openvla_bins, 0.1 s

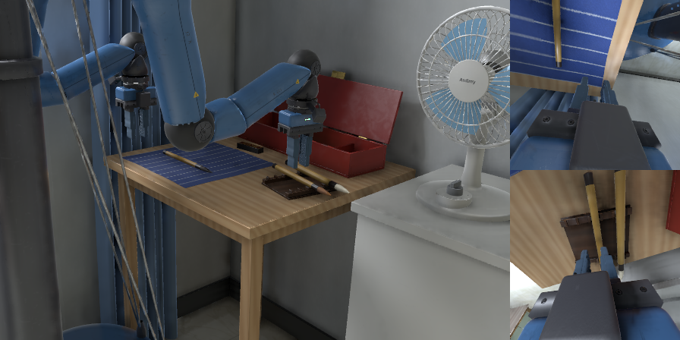R 103 -21 1311, -3 94 33, 85 -15 50, 23. L -313 -100 1478, -4 95 32, -74 19 -64, 26. Base. Camera 1226, 3 -95 -32

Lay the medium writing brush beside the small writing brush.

130 132 128 128 128 128 61 128 128 128 128 128 128 71 128 128 128
